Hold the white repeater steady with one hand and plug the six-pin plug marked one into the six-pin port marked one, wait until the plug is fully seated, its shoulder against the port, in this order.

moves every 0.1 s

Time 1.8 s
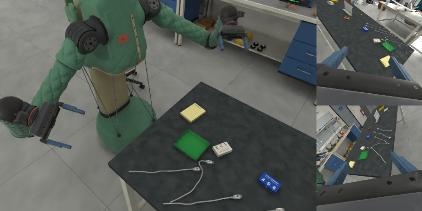C546 R430645366595529485474540412110e327725436 L589642483502539408400495496110e594710622

R500498502 L500499502
R500497501 L500497502
R500493501e500494499 L500493501e500496498
R500487501e500488499 L500488501e499490498
R499482502e500483499 L499483502e499485499
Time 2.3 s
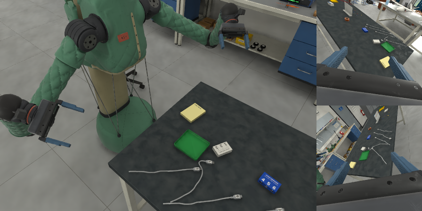C546 R430641366595529485474540412110e327723435 L589639483502539408400495496110e595707622

R499478502e500480498 L499479502e500482498
R500473502e500476496 L500474501e501478496
R500473501e500475496 L500474501e501477496
R500475501e500477497 L500476502e501479497
R500476502e500477498 L500476502e500480497
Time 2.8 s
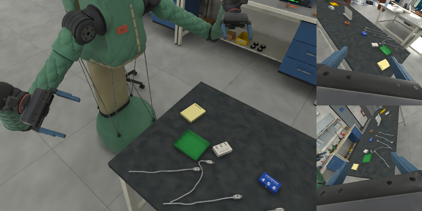C546 R430628366595529485474540412110e327711434 L589626483502539408400495496110e595695621

R500478502e500478499 L500478502e500481498
R500478502e500478498 L500478501e500480498
R500478502e500479499 L500479501e500481498
R499478501e500479499 L500479502e499481498
R499477501e500478498 L500477502e500480498
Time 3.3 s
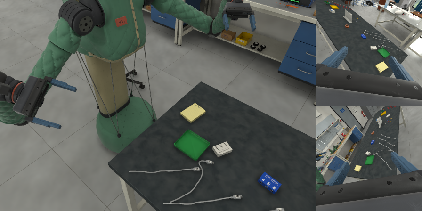C546 R430617366595529485474540412110e327699435 L589614483502539408400495496110e595684621

R500478502e500479499 L500478502e500481498
R500478502e500479499 L500479502e499481498
R500478502e501479499 L499479502e499481498
R500478502e501478499 L499478501e499480498
R500478502e500478499 L500479501e499480498
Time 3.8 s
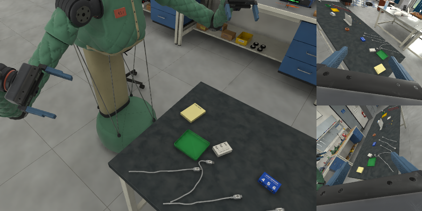C546 R430606366595529485474540412110e327688435 L589603483502539408400495496110e595672621

R500476501e500476498 L500477502e500479498
R500476501e500477498 L500476502e500479498
R500477502e500478498 L500477502e500480497
R500478502e500479499 L500479502e500481498
R499482502e501481501 L500483502e498483500
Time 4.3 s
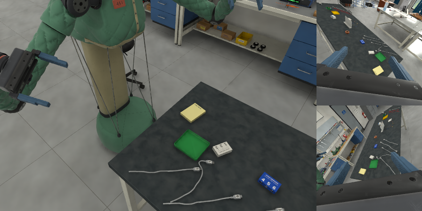C546 R430594366595529485474540412110e327676435 L589592483502539408400495496110e595660621

R499488502e501486502 L500488502e497488500
R500493502 Le498495499
hold
hold
hold
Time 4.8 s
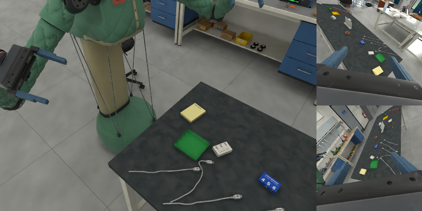C546 R430592366595529485474540412110e327673436 L589590483502539408400495496110e594657622

hold
R500498502499500500500 L498500499500499500500
R501498501498499500496 L497504494500497500495
R505500499496498499500 L494512483500493501500
R510501498493497499492 L490520472500489501490
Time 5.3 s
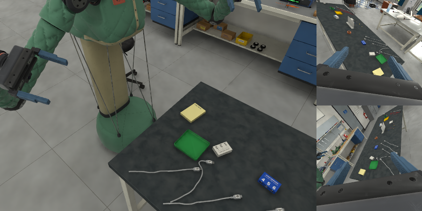C546 R431592366595528486476537410108e328674436 L588593479507539408401495491105e594659618

R513503496491496499500 L488524466501487501500
R515503495489495499495 L487526464501486501495
R516503496488494499500 L486526464501485501500
R516502497488494499496 L486526465501485501495
R516503497488494499500 L486526465501485501500
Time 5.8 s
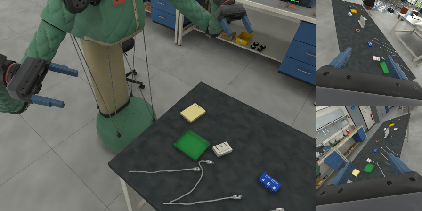C546 R441596362597523491487516402093e333675433 L580609456532542415408493462090e587670595

R515503497488495499495 L487525467500486501496
R511502498491496499500 L490518475500489501500
R508501499494497499500 L493512483500492501500
R506499500495498499500 L494508487500494501500e505491487
R505499500496498500500 L493508488501495501500e535460503
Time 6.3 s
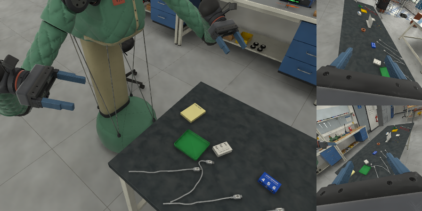C546 R446597360598521494493503400088e338677431 L575618444545543422416491447086e581675580

R506500500496498500495 L495508489501495500495e551436509
R506501500496498500500 L496510489500495501500e549428506
R506501499495498499500 L496510488500495501500e541429499
R505500499495498499500 L495509488501496501500e531434491
R504500499496498500500 L495509489501496501500e523441487
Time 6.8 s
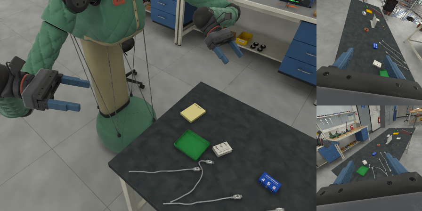C546 R449599359598520496497494400083e340677430 L573624436553543427422491439081e604640581

R505500499496498500500 L495508489501495501500e515452482
R506500499495498499496 L495509488501494501495e509458475
R510502499492496499500 L492516480501491502500e504455460
R513503497490495499491 L488522471501489502491e497460447
R515504495489495499500 L486525466501487502500e487476439
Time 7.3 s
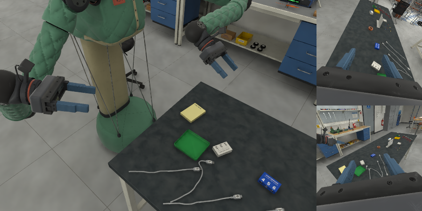C546 R455600357598518500504481402074e344678428 L569634424563545437433490426071e608615564

R515505495489495499496 L485526465502486502495e479491436
R516503497488494499500 L485526466502486502500e476486436
R516502497488494499495 L484527467502486502495e474475436
R515503497488494499500 L484526468502488502500e472468439
R515504497488495499495 L483527469503491503495e469469443
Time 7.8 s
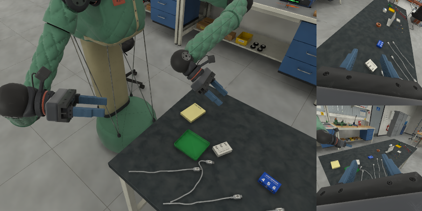C546 R463604353598517507514459410060e351678423 L560650404575549456454491412056e596603531

R515503496488495499500 L483527468504492505500e466470446
R516504496488494499496 L482529467505492505494e460474445
R516504495488494498500 L482529467504492505500e459495451
R515504496488494499495 L482528468504493505495e461518460
R516504497488495499500 L483529469505493505500
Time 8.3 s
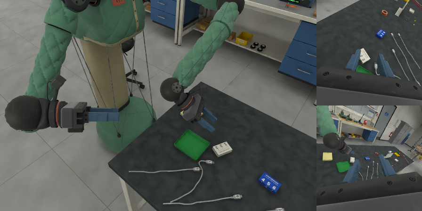C546 R472607350597518514522440423051e359678419 L551667385576559472468496405045e577595505

R516503497488495499496 L483528469504493505495
R515504496488494499500 L483529470504493504500
R515504496488494499495 L485529472503494503496
R515505496488495499500 L492530479502496503500
R515504496488495499497 L502531489501498502497
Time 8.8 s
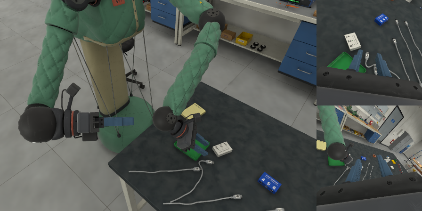C546 R481611346596519520528424442039e366677415 L545683370574565485480500402033e556609490

R514503497490495499500 L509531496
R512502498492496499500 L510528499
R507501499494498499500 L508520501
R502499500497499500500 L503509501
R500498501 L500502501
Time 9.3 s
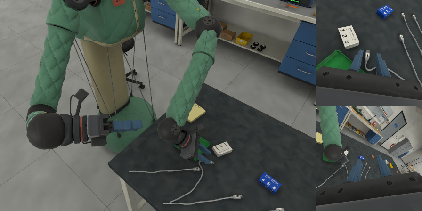C546 R485612345595521523530418452039e371676412 L549695369574565485480500402033e552616489

hold
R500498502
hold
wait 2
R499497502 L500497502
R499496503 L500496503
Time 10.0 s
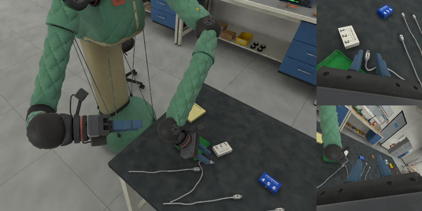C546 R485612345595521523530418452039e371676412 L549695369574565485479500402033e552617489

hold
hold
L500499501500500500497
L502504501
L504509501
L505512501
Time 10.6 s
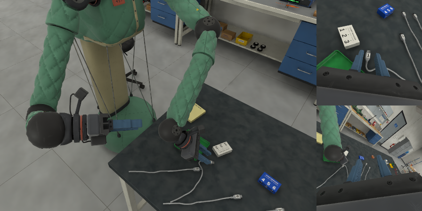C546 R485612345595521523530418452039e370676412 L549697369574565485479500402030e552618490

L505512501500500501497
L503510501
L501505502
L500502502
hold
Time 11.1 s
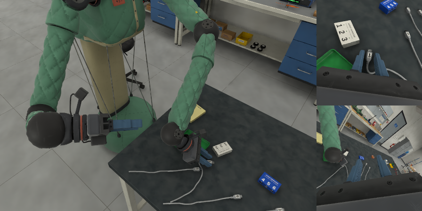C546 R485612345595521523530418452039e370676412 L551702369574566485479500402027e551621490

hold
L500498502500500500473
hold
hold
hold
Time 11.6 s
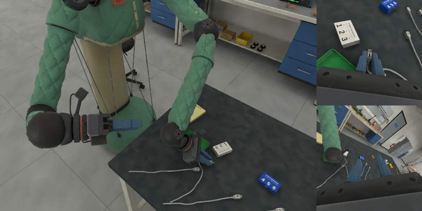C546 R485612345595521523530418452039e370676412 L551702369574566485479500402014e551621490

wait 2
R500498503 L499495501
R501499504500499500500 L499491501
R504500507499498499500 L500481502
R509502510498497498500 L501472503500502500500
R514504515498496498500 L502471505501507501500
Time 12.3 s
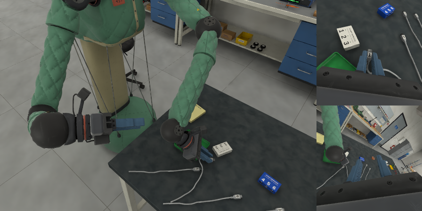C546 R487613347595520526530417454039e372677413 L551695369573566484478500402014e554617491

R517506520498494498497e518509504 L504475508502511502500
R519508522498493498500e520510505 L504478510502514502500
R520509522497493498500e520509504 L504480511502516503500
R520509523497493498500 L504481511503518503500
R520509523497493498500 L504482511503518503500
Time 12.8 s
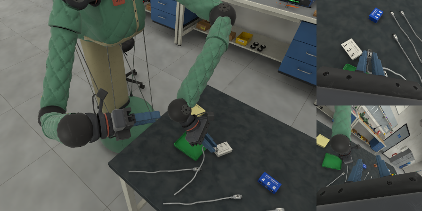C546 R497618358592518536532414461036e380682416 L553684374564570468452503412014e570606501

R520508522498493497500 L503482511503517503500
R520508522498493497500 L504482512503517503500e520485517
R519509522497493497497 L504481512503517503500
R519509522497493498500 L503482513503517503500
R520509522497493498500 L503481513503518503500
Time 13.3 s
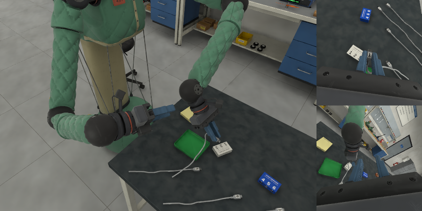C546 R508624370587515547532410470033e388686419 L555675380548575454427505432014e584596513

R520509523497493498500 L503481513503518503500
R520509523497493497500e523507505 L503481513503518503500
R520508522498493497500e524507505 L503481513503518503500
R519508522498493498500e522504504 L503482513503517504500
R519509522497493498497e521503504 L503481513503517504500
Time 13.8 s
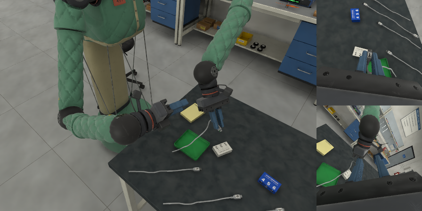C546 R520630381580514558531408478033e397690422 L557666386526580446408503461014e595588527

R519509522497493497500 L503481513503517503500
R519509522497493497500 L502482514503517503500
R520509522497493498500 L502483514501517503500
R520509522497493498500 L500484515498517503500e511497521
R519508522497493498500 L498487517495516503500
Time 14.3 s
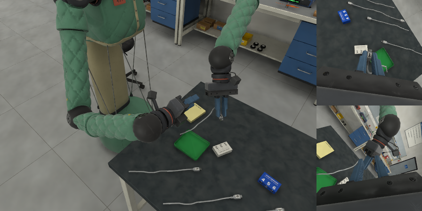C546 R531636392573513567529405487030e406692424 L558657393504582443400499492014e602582539

R519509523498493498500 L497488518493516502500
R519508521497493497497 L496488518492516502500
R518509520497493497500e523499507 L496489518492516503500
R517507520496494496500 L495490518492516503500
R514505518496496496500 L495490518491516503500
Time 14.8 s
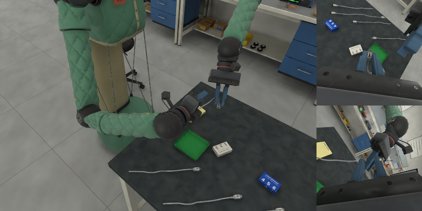C546 R541641403564513575525403496027e415693428 L556652402482573434403496522014e608585555

R511504514495497495500 L495489519491516503500
R509502511494497493500 L496489519492515503500
R508501510494498493500 L495489519492516503500
R506500509494499493497 L495489519492516503500
R505500508495499494500 L496489519491515503500
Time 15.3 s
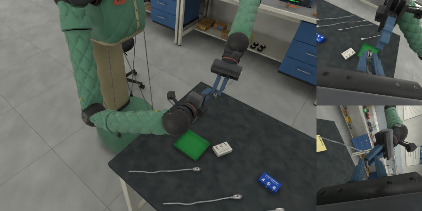C546 R546643409562514577513401507027e420694430 L554646412458561433414497551014e612596569

R503499506497499496500 L497490517492513502500
R502499504498500498500 L498493512495510501500
L498496507497506501500
hold
hold
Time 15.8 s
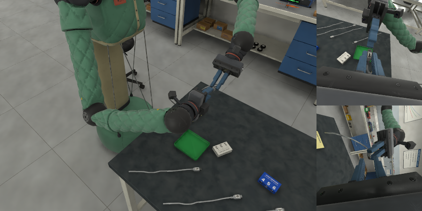C546 R547643411562514577509401511024e420695431 L553644417447554435423500563014e612607576

L499498501
L499498501
hold
hold
hold
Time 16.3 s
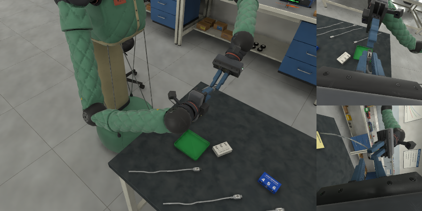C546 R547643411562514577509401511024e420695431 L553644417447554435423499563014e612607575

L499499501
hold
hold
L499498501
hold
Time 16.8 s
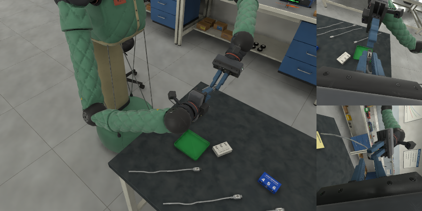C546 R547643411562514577509401511024e420695431 L553644417447554435423499563014e612607575

hold
hold
hold
hold
R502499504500500499497
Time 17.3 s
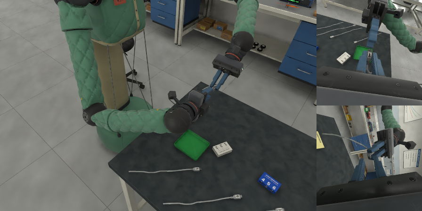C546 R547643411562514577509401511024e420695431 L553644417447554435423499563014e612607575

R504499507500500499495
R506500509
R507500510
R506500509
R503499506
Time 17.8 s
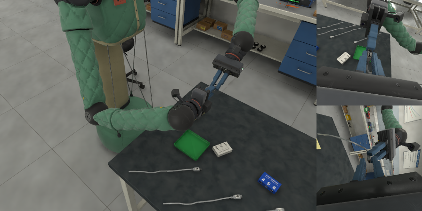C546 R551644415563513577508401511019e422696433 L553644417447554435423499563014e612607575

R501499503
hold
R499498501501500500481
hold
hold
